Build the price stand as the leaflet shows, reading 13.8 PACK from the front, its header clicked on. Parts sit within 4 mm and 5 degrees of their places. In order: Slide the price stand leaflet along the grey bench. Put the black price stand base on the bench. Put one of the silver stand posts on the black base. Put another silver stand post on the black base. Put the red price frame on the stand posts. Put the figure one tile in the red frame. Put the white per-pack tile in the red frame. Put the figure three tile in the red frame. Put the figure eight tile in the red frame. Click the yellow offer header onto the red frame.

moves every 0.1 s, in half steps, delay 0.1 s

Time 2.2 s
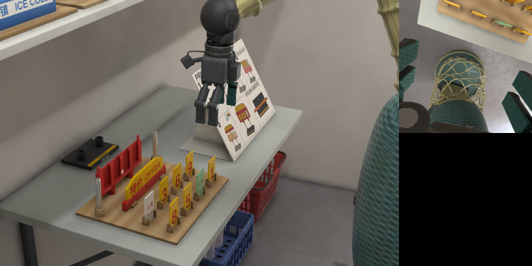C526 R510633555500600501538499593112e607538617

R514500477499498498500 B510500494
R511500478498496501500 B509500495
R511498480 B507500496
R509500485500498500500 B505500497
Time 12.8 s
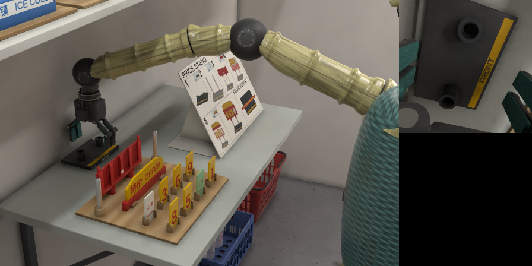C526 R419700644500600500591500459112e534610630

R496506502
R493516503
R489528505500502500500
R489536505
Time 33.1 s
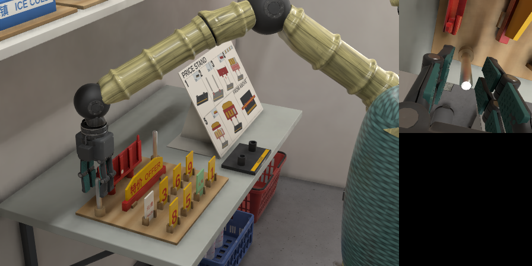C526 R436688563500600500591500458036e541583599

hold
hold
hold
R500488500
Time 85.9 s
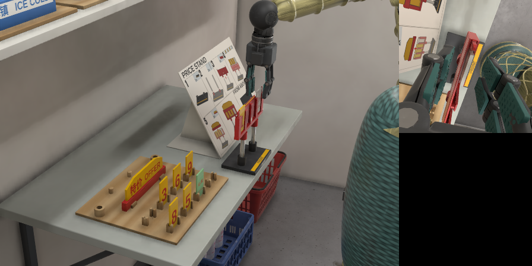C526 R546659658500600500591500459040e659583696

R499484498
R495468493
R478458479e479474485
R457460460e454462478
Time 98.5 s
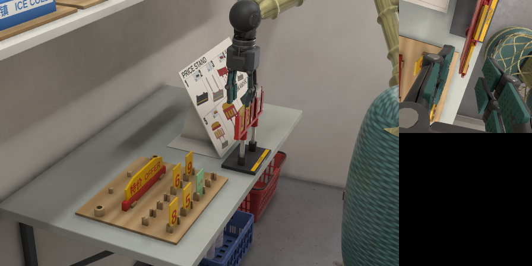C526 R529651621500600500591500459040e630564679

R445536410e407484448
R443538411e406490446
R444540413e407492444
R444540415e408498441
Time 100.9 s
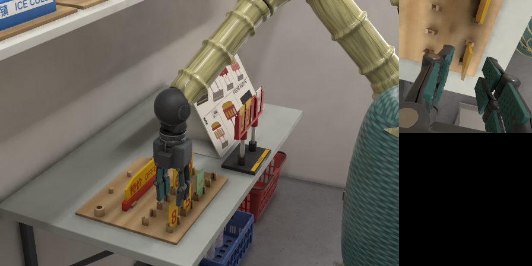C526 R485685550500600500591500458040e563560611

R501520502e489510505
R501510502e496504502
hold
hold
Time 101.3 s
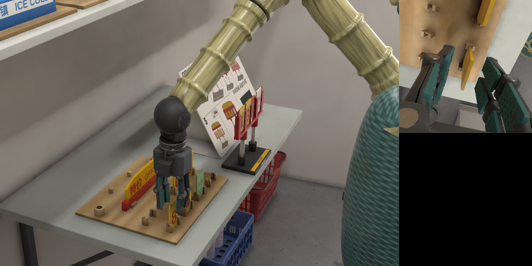C526 R485690550500600500591500458040e561562611

R500498500500500500460
hold
hold
hold
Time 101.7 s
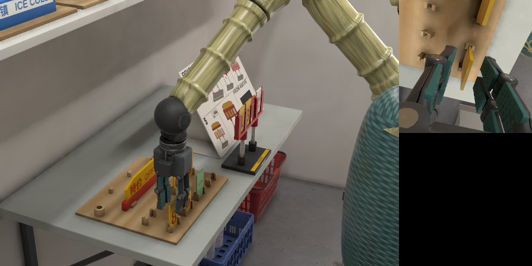C526 R485690550500600500591500458026e561562611

hold
hold
hold
hold
R500490500
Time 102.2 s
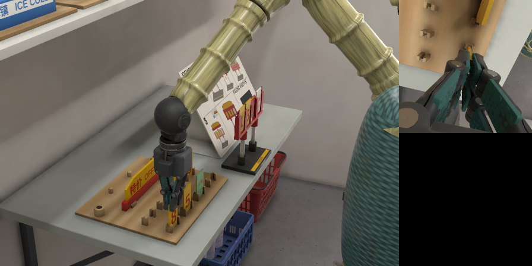C526 R485690550500600500591500458003e561562611

R500478500
R500462500
R500452500
R500458500e515488511
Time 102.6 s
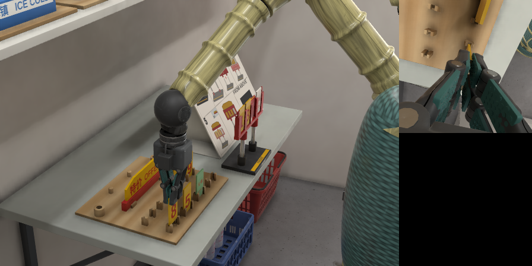C526 R485684550500600500591500458003e563560612

R501472497
R499486498
hold
hold
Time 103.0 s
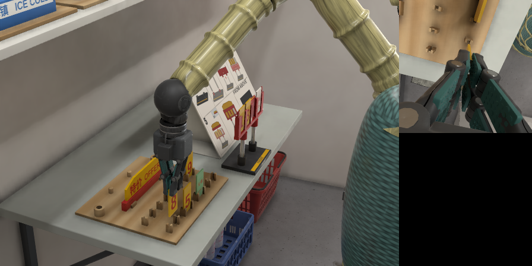C526 R485679549500600500591500458003e566558613

hold
R514492507
R529482516
R547470534e548474536
R559462553e562470554
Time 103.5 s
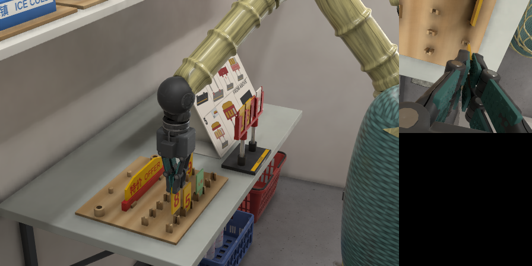C526 R487677551500600500591500458003e569556614

R558454571e573470565
R551450580e575474568
R543450586e573482569
R537450588e573486569
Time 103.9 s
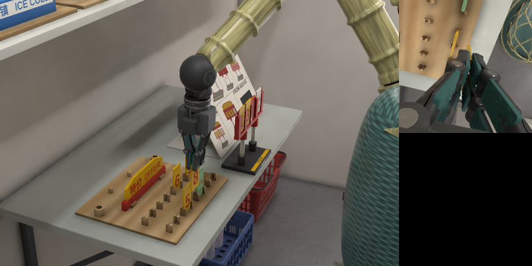C526 R499667565499600500591501458003e584549628

R536450591e574490567
R536448591e577494563
R536448591e578498561
R536450591e577502559
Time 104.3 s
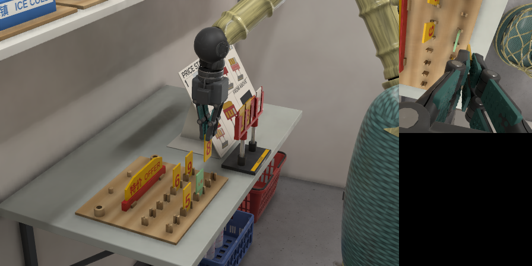C526 R507656585499600499591500458003e601547643

R536452591e576504557
R538454590e576506552
R541454591e577510550
R543458592e579514549
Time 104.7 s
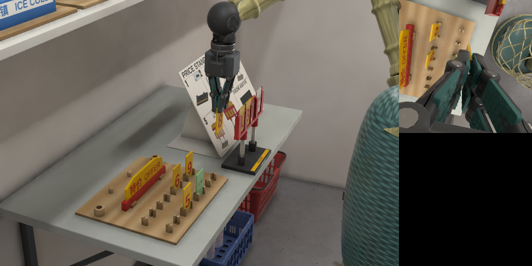C526 R516646605499600499591500458003e618548656

R545462592e579518547
R547466591e578520545
R552470591e580524545
R556478591e579528543
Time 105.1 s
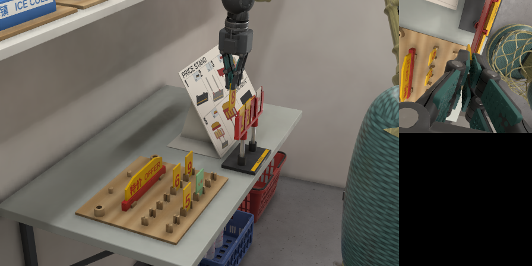C526 R525637625499600499591500458003e635552667

R558492586e578532541
R559504577e572536541
R547510554e552544545
R531512532e530546546
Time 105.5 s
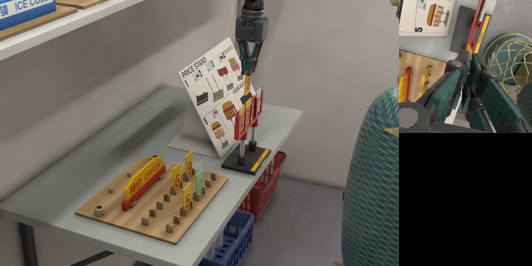C526 R539636645499600499591500458003e655563680

R513510516e510530528
hold
hold
hold
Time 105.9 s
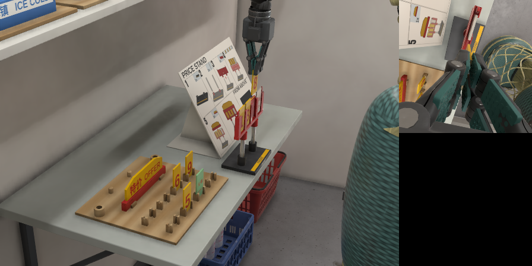C526 R542637648500600500591500458003e656566683

hold
R500504500e499510509
R500508500e497518519
R500510500e496522521
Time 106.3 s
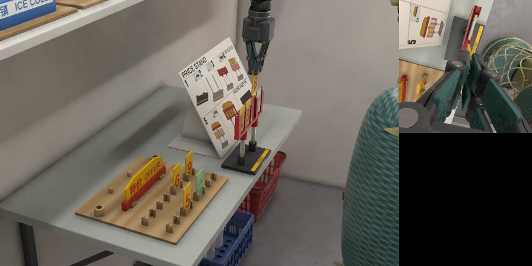C526 R542637648500600500591500458003e656567684

R499510498e497520519
R501512497
R501510497500498500500
R499510498
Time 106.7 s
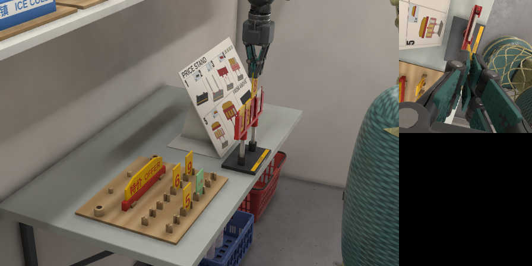C526 R542640648500600500591500458003e655571688

R499510498
R499510498
R500508500
R500508500
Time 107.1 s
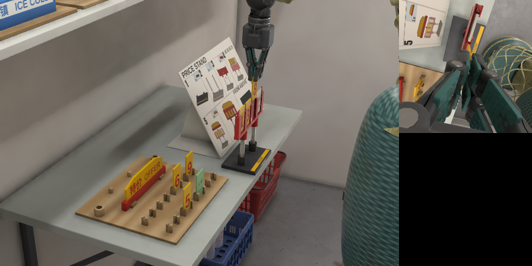C526 R542642648500600500591500459003e655571688

R500510500
R499512498
R499510498
hold
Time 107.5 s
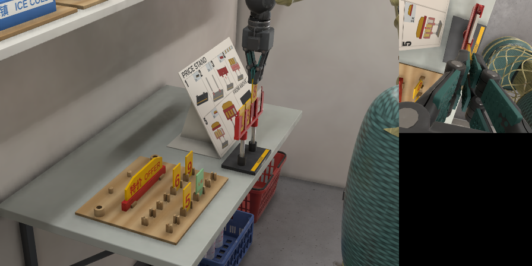C526 R542644648500600500591500459003e655572688

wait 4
R499500498
hold
hold
hold
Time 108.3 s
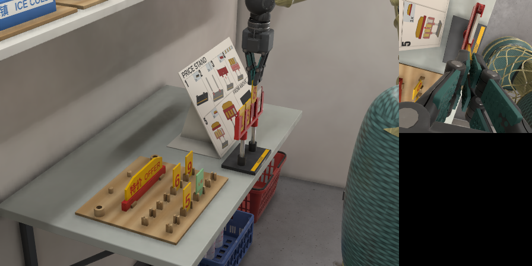C526 R542645648500600500591500459003e654572688

R499508498e499508507
R499518498
R500530500
R500536500
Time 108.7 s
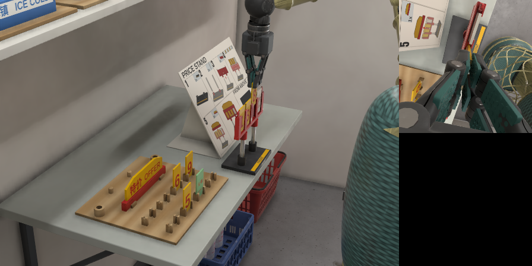C526 R542648648500600500591500459003e654573689

R499540498
R499538498e491512510
R500530500
R500522500
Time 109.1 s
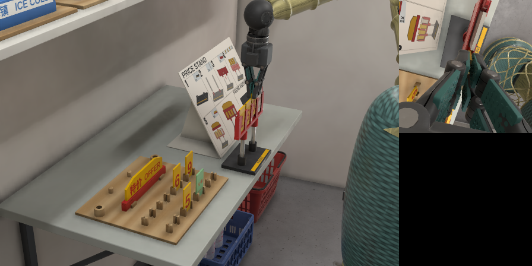C526 R542657648500600500591500459003e652574690

hold
R501502497
hold
R500500500
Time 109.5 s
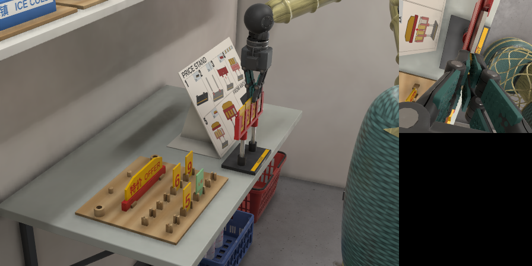C526 R542659648500600500591500459003e651575691

R500500500500500500534
hold
hold
hold
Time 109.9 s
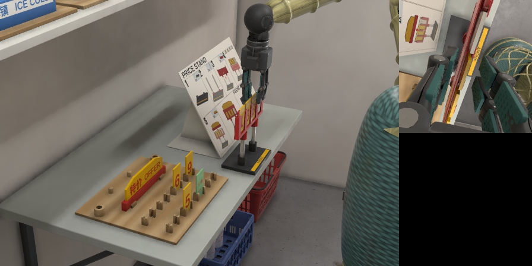C526 R542659648500600500591500459039e651575691

hold
hold
R499484498
R494468496
R478460483e481482486
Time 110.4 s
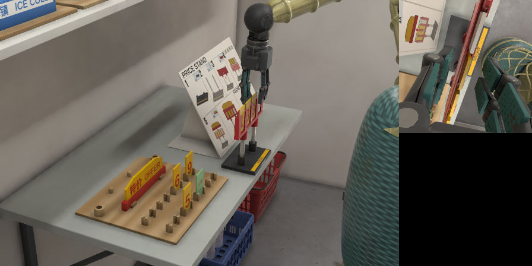C526 R542657648500600500591500459040e652575691

R456464469e457474479
R433482454e427466470
R417502448e406466464
R413518443e398474463
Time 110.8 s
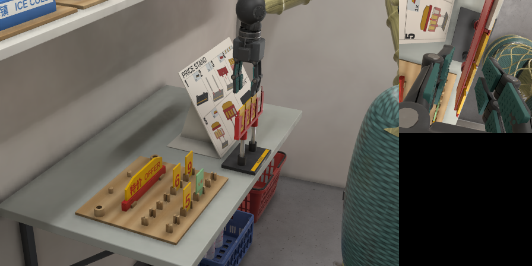C526 R533650642500600500591500459040e643569686

R415528443e396484466
R416534444e398490465
R418536444499502503500e400496464
R419538441e403502461
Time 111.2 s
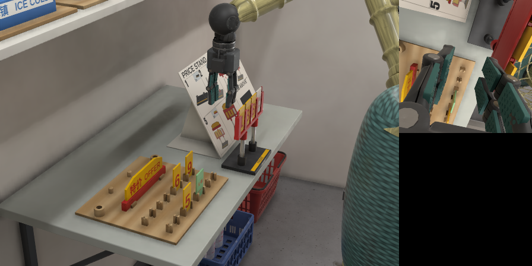C526 R515656630501600500591499459040e620565677

R419540443e403506461
R420542445e405512460
R419542443e406514457
R419542443e410520456
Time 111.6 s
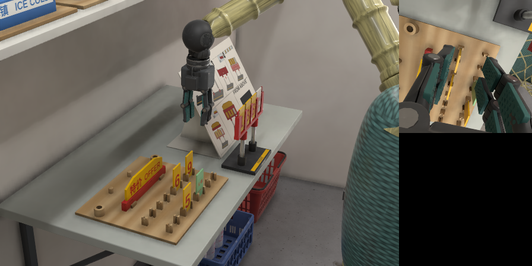C526 R497664617500600500591500458040e598565668

R419542443e411524453
R422544444e413528452
R422542444e416530451
R424540448e421532451
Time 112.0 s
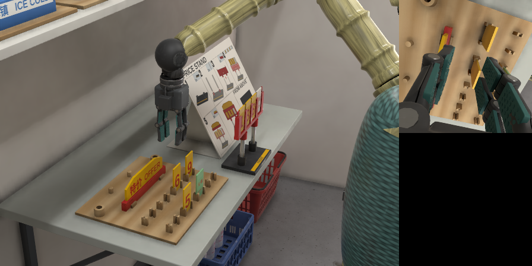C526 R480674604501600500591500458040e578571657

R430538452e429534454
R446528464
R464518476
R485508489
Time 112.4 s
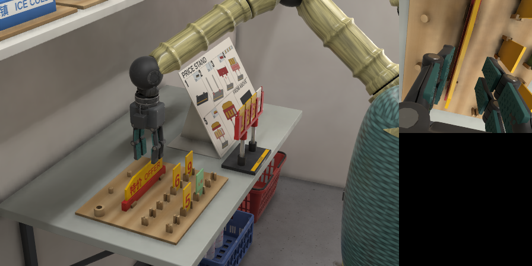C526 R465681594501600500591500458040e563577647

R497502497
hold
hold
R500512500
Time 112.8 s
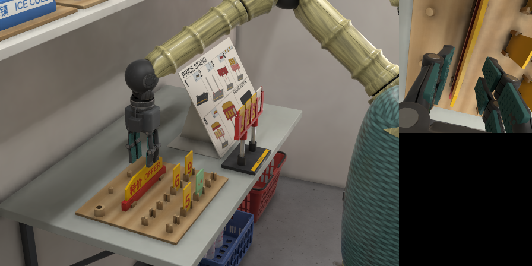C526 R463682593500600500591500458040e561578646

R499528498
R499544498499500498500e484522504
R500552500e481526506
R500548500e484520503
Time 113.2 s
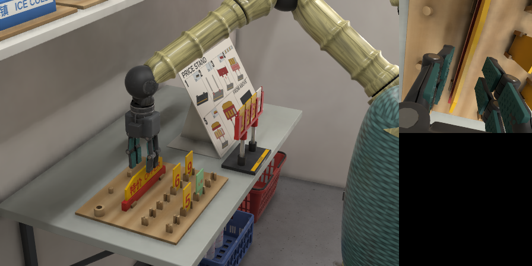C526 R463689592500600500591500458040e558582646

R500534500e489512500
R501516497e496506500
Re500502500
hold
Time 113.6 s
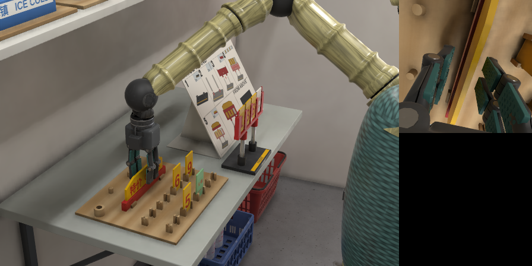C526 R463696592500600500591500458040e556584646

R500500500500502500460
R500500500
hold
hold
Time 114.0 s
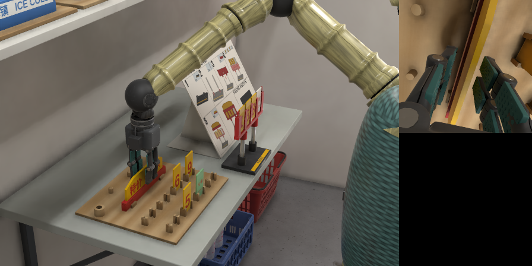C526 R463696592500600500590500457023e556584646

hold
hold
hold
hold
R500488500
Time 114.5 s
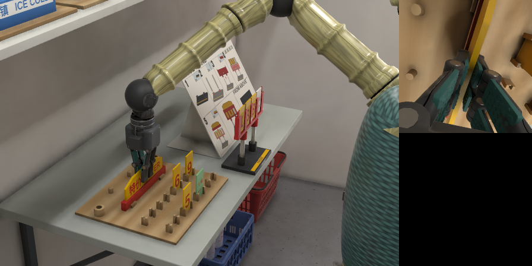C526 R463696592500600500591500457005e556584646

R500476500
R500462500e512486502
R500454500e514484503
R500456500e513484501
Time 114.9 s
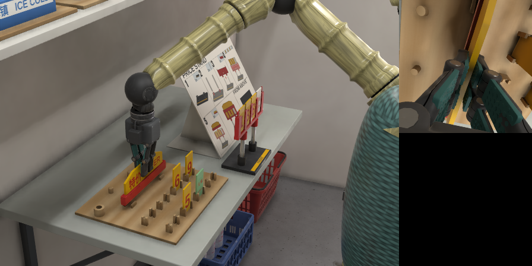C526 R463690593500600500590500457005e558582646

R502468499e511488500
R499486498
hold
R500500500
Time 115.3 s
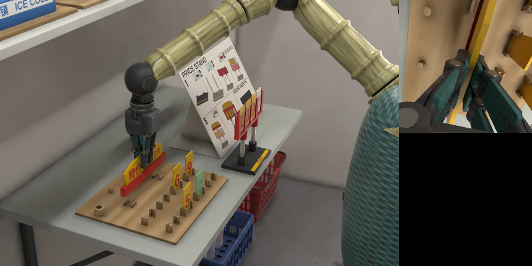C526 R463684592500600500590500457005e560579646

hold
hold
hold
R511490506
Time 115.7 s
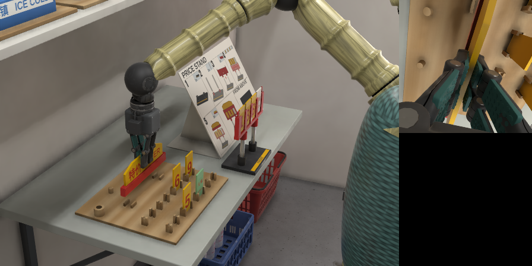C526 R463684593500600500590500457005e560579646

R526478515501498502500
R547462530e548472532
R565454542500500500500e567466546
R575450549e579464549
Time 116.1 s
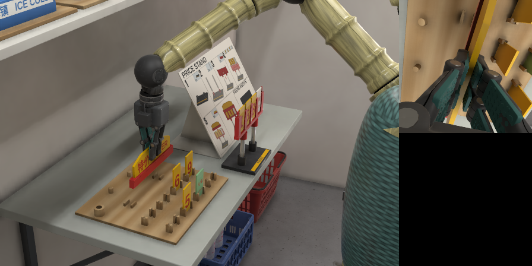C526 R470679597499600500591501458005e566575650

R580448551e585466547
R582444550e589468545
R582444550e590472544
R579444549e591476542
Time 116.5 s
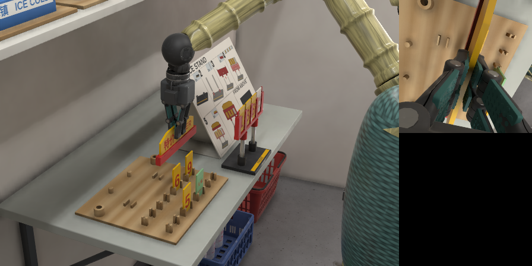C526 R488668608499600500591501458005e585568660

R579442549e593480541
R580442551501498497500e594484538
R580444551e598490537
R580448551e598496537
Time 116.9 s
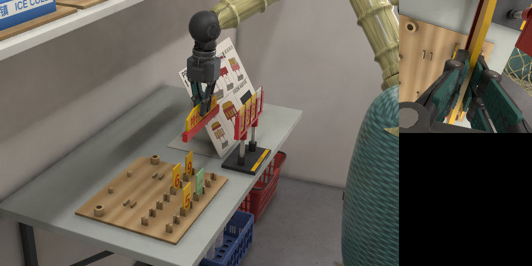C526 R505655619499600500591501458005e606563670

R581450553e600500536
R584454554e602506535
R586460555e602512535
R584470554e599518534
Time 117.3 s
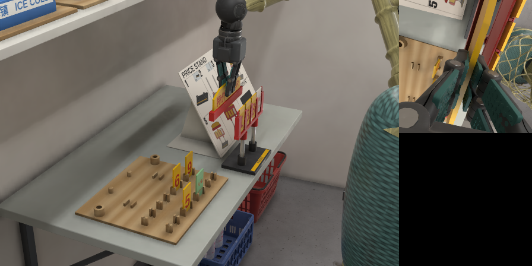C526 R523645631499600500591501458005e628563678

R578480552e591524531
R560490540e569524525
R540498527
R518502512
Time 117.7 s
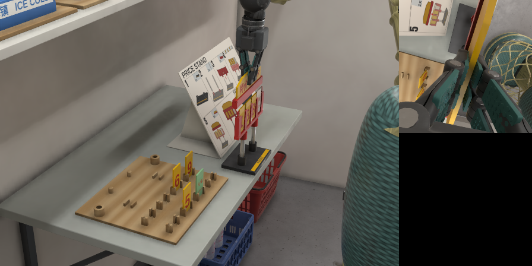C526 R538642641499600500591501459005e648568685

hold
R499498498
hold
hold
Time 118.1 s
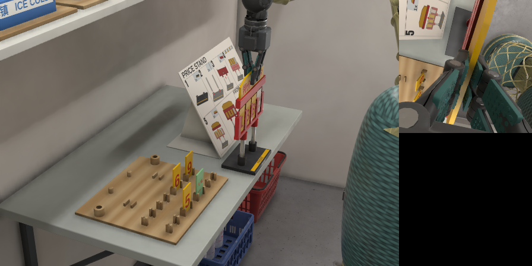C526 R539642642500600500591500458005e650569686

R500502500
R500508500
R501510497
R501510497
R499508498
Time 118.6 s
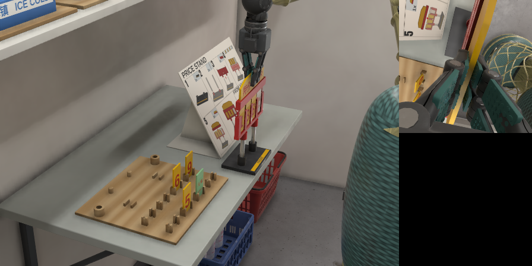C526 R539644642500600500591500458005e650569686

R500510500
R500510500
R500510500
R500510500
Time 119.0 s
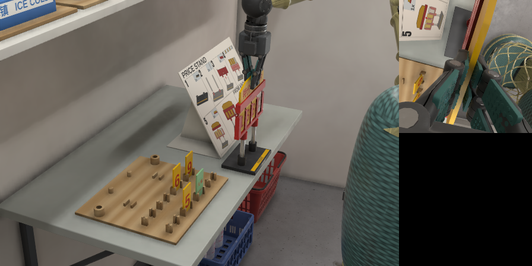C526 R539646642500600500591500458005e650570687

R499510498
R499510498e499508507
R500510500
R500510500
